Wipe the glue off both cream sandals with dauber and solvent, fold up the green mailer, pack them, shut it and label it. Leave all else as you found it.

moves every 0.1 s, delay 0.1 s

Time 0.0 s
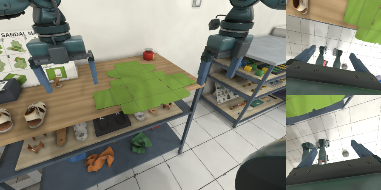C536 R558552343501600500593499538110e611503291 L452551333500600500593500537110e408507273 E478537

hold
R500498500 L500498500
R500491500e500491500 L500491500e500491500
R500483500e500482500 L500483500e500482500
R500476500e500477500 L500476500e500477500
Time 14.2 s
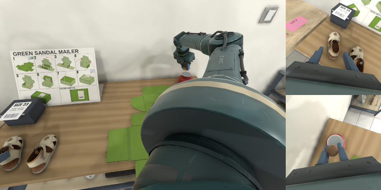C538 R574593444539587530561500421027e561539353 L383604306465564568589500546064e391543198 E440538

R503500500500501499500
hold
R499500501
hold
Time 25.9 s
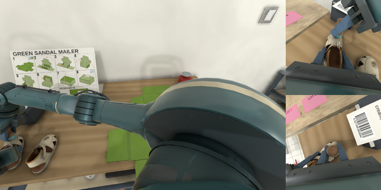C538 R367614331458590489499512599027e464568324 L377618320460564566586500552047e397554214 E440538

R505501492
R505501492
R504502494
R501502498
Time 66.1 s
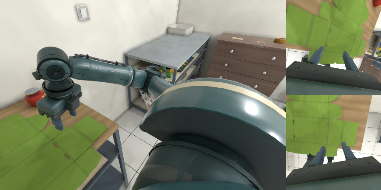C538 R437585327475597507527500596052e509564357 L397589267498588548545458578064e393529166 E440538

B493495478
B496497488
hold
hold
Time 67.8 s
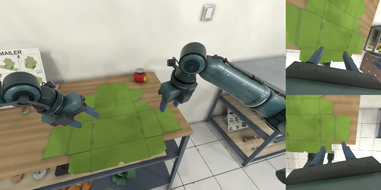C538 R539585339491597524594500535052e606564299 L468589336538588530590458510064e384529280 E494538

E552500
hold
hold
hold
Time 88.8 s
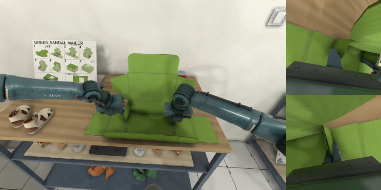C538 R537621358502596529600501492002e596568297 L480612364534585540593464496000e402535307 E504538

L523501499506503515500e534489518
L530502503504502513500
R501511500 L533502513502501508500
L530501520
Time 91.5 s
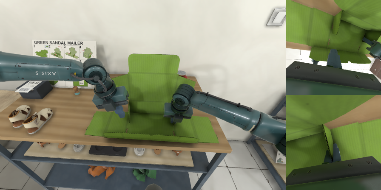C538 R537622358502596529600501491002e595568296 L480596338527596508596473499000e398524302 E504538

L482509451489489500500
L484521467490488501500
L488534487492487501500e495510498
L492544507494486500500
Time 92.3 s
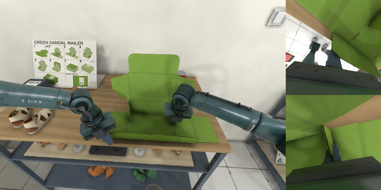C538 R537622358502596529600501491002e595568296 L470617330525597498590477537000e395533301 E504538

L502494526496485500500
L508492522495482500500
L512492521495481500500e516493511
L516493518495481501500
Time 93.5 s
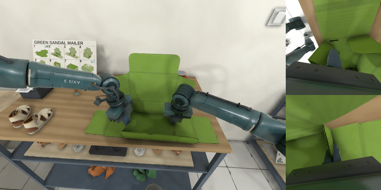C538 R537622358502596529600501491002e595568296 L489612343526597498537493593000e415529313 E504538

L514507484496483500500
L508505490497489500500
L503502497e504497501
hold
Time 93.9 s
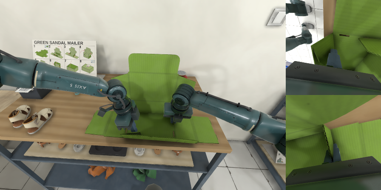C538 R537622358502596529600500491002e595568297 L494614338526597498517498599000e417528314 E504538

hold
hold
hold
L501483515
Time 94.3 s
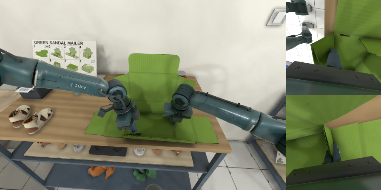C538 R537622358502596529600500491002e595568297 L494614338526597498517498599000e417528314 E504538

L501465527501498501540
L495457524505494502540
L489460514508490504540
L488474507506492503540
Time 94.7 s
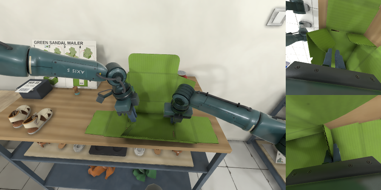C538 R537622358502596529600501491002e595568297 L491596347522597508507490599025e416520311 E504538

L491489504502497501540
L493498502500500500540
L493499501500500500540
L492500501500500500540e496497497
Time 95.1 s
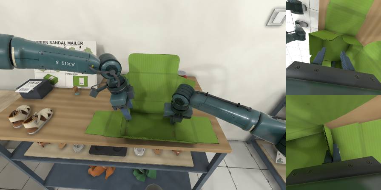C538 R537622358502596529600501491002e595568296 L488595347522597509506489599057e413517309 E504538

L491501502499500500540
L491501502499500500538
L491501501
L494501501
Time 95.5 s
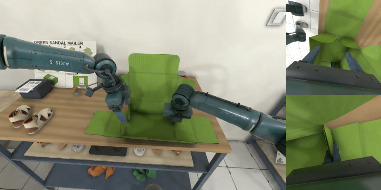C538 R537622358502596529600500491002e595568296 L484595347522597508507490599093e410517308 E504538

hold
hold
hold
L500508500
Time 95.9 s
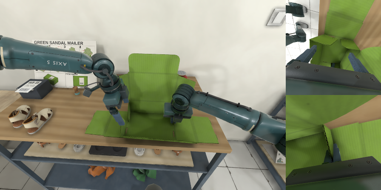C538 R537622358502596529600501491002e595568296 L484595347522597508507490599104e410517307 E504538

L498514498
L497516497500501500500
L497515499
L499510506
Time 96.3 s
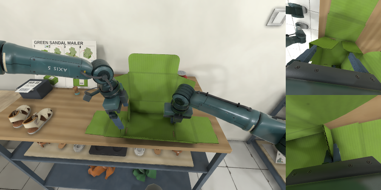C538 R537622358502596529600500491002e595568297 L483600346522597508507490599104e409520308 E504538

L501505514
L502506519500501501500
L502507519
L501509519500500501500
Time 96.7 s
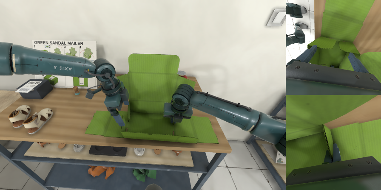C538 R537622358502596529600500491002e595569297 L483600352522597507508491599104e412522310 E504538

L501511517499500500495
L501513511495501501500
L501515504493502501500
L501513501495502501500
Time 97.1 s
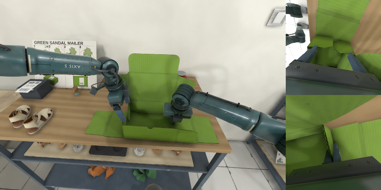C538 R537622358502596529600500491002e595568297 L484602357522598499509499600098e416526313 E504538

hold
hold
hold
hold
R502511499498500500518
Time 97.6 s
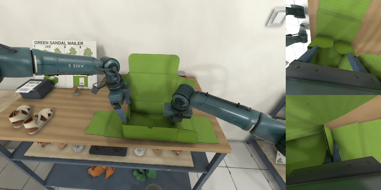C538 R537622358502596529600500491002e595569297 L484603357521598497509501600098e417527313 E504538

hold
hold
hold
hold
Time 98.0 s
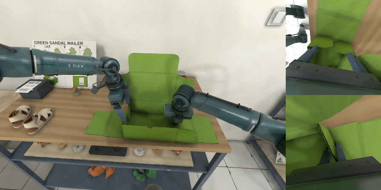C538 R538623358503596527600500491019e595569296 L484603357521598498509500600098e417526313 E504538

R497506501500500500500
R498501494502500504500
R498491481505500511500
R508484476506500513500
R523485483505500510500
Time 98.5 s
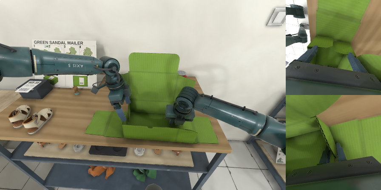C538 R538620352493595532599510491020e604570289 L484603357521598498509500600098e417526313 E504538

R535493496503500506479
R541500510
R531504522
R510504532501500500500
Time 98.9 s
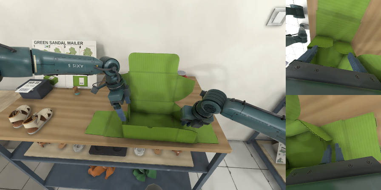C538 R553618353487592536598518491004e614568281 L484603357521598498509500600098e417526313 E504538

R492503530502501499500
R483503518503501499500e485501515
R477503504504501499500
R471502493505501499500
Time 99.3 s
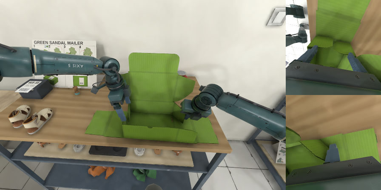C538 R549619362488591539598517491000e607569287 L484603357521598498509500600098e417526313 E504538

R465502491504501500500
R462501499504500500500
R464500512504500499500
R469500523504501500500
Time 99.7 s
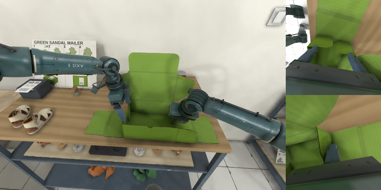C538 R535619361488589545598517491000e599572292 L484603357521598498509500600098e417526313 E504538

R479500523503501500500
R490500513
hold
hold
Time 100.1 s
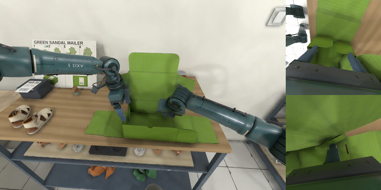C538 R527619368489587548598517491000e593572296 L484603357521598498509500600098e417526313 E504538

hold
hold
R502490481
R504479463e523492490
R506473459498499501500
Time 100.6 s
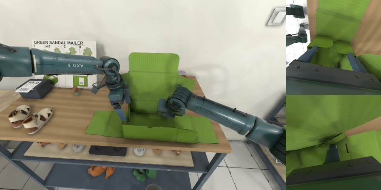C538 R528616362489587548598517491000e597571294 L484603357521598498509500600098e417526313 E504538

R508474464494498502500
R511475473488498504500
R513476481484497506500
R513476483482496506500
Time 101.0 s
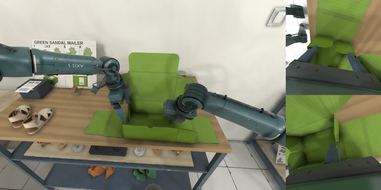C538 R532605349484591538597521491000e605566291 L484603357521598498509500600098e417526313 E504538

R515478481482495506500
R519485472485496505500
R523492463488497503500
R525499456489497501500
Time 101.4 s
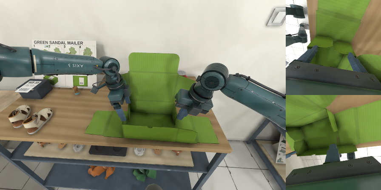C538 R539597338475596515596526491000e612562285 L484603357521598498509500600098e417526313 E504538

R523507455490498501500
R514525468494499500500e518503475
R505542486497499500500
R499550500
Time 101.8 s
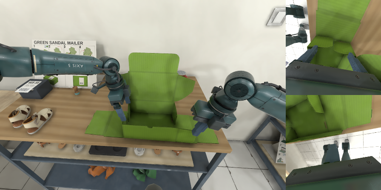C538 R547603322474597504596526491000e620564275 L484603357521598498509500600098e417526313 E504538

R499547510499500500500
R504529523
R508511533
R502501538
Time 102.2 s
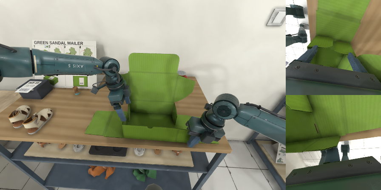C538 R548619328474597502596526491000e616570277 L484603357521598498509500600098e417526313 E504538

R492500537
R480500532
R471500525499500500500
R464500514496499500500
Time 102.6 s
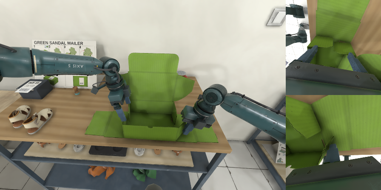C538 R543619342474597502596526491000e605571288 L484603357521598498509500600098e417526313 E504538

R461500502494498500500
R462500488492498501500e478501515
R468500480492498501500
R482500485495499501500
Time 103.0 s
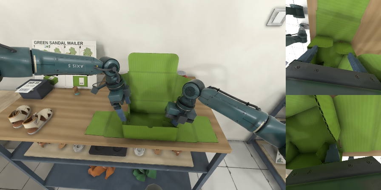C538 R527619341474596491596526491000e595571295 L484603357521598498509500600098e417526313 E504538

R493501494
hold
R500501500
hold
hold
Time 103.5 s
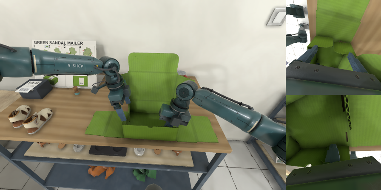C538 R524619339473596489596526491000e595572295 L484603357521598498509500600098e417526313 E504538

R505482510
R510462519
R515451518
R520454510500500499540
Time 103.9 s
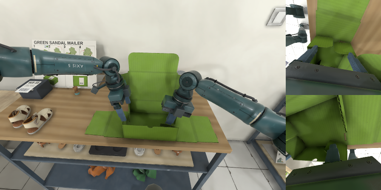C538 R528606344473596489596526491000e595566298 L484603357521598498509500600098e417526313 E504538

R534470505502500497540
R548489504504501494540
R555500504504501493540
R556504505504501493540e528491481
